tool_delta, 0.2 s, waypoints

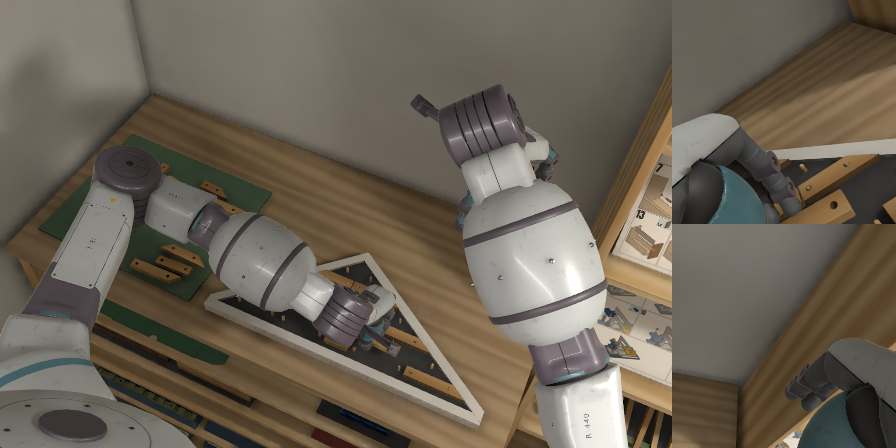R 267 824 728, 0 100 0, 78 0 62, 119, tips 21 -14 152, 30 130 154, 6 130 155. L 116 1312 781, -1 100 0, -44 0 -90, 19, tips 21 -37 153, 34 -75 155, 9 -77 155. Base. Camera 1391, 3 78 63, 100 -3 0

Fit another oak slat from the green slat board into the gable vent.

R501499499 L516509501500500500485t501496499i500502499m500502499 B500500500
